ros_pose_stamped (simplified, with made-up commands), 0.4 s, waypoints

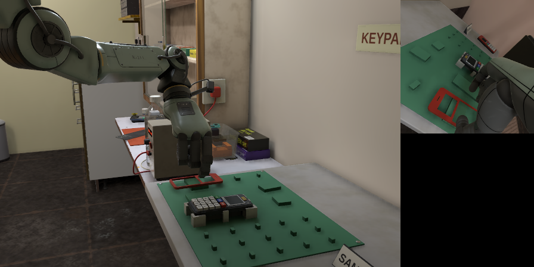R 449 221 37, 1 -2 -100, 25 -97 2, 34, tips 20 19 134, 21 93 136, 8 52 89, -13 48 80. Base. Camera 397 -592 342, 7 96 -26, 100 -8 -1
pose: {position: {x: 0.4489, y: 0.2207, z: 0.0374}, orientation: {x: 0.992, y: 0.128, z: 0.003, w: 0.008}}
gripper: {position: 0.0343}
thumb: {thumb_x: 0.0202, thumb_y: 0.0192, thumb_z: 0.1340}
index: {index_x: 0.0206, index_y: 0.0931, index_z: 0.1355}
middle: {middle_x: 0.0080, middle_y: 0.0520, middle_z: 0.0895}
ring: {ring_x: -0.0132, ring_y: 0.0483, ring_z: 0.0797}
base: {forward: 0.0000, left: 0.0000, turn_left: 0.000}

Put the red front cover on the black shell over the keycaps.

pose: {position: {x: 0.4499, y: 0.2297, z: 0.0293}, orientation: {x: 0.992, y: 0.129, z: 0.003, w: 0.004}}
gripper: {position: 0.0337}
thumb: {thumb_x: 0.0202, thumb_y: 0.0189, thumb_z: 0.1339}
index: {index_x: 0.0210, index_y: 0.0929, index_z: 0.1359}
middle: {middle_x: 0.0080, middle_y: 0.0520, middle_z: 0.0896}
ring: {ring_x: -0.0132, ring_y: 0.0483, ring_z: 0.0798}
base: {forward: 0.0000, left: 0.0000, turn_left: 0.001}
